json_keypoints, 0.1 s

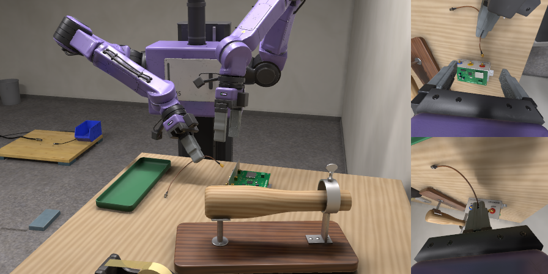R 478 79 72, 47 57 -68, -88 29 -37, 2. L 474 159 139, 22 -4 -97, -94 25 -22, 94. Camera 1478 274 511, -92 -16 -35, -17 99 -1
{"right": {"points": [421.8, 11.5, 153.1, 487.7, 76.1, 75.7, 468.5, 82.4, 67.7]}, "left": {"points": [447.6, 163.6, 255.7, 420.4, 172.9, 126.1, 527.5, 144.9, 151.4]}}

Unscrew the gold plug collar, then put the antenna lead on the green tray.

{"right": {"points": [420.4, 20.0, 194.8, 489.6, 67.5, 108.3, 470.8, 78.8, 102.4]}, "left": {"points": [455.6, 191.6, 285.7, 428.4, 213.5, 157.6, 524.3, 156.1, 177.8]}}
